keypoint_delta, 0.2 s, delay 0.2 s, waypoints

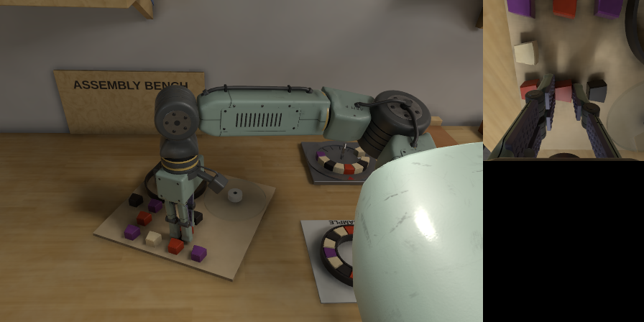R -95 508 509, 0 100 -1, 34 1 94, 21. Base. Camera 543, 2 57 82, 100 -3 0

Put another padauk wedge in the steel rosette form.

R518469515501500506499500497 B500499500
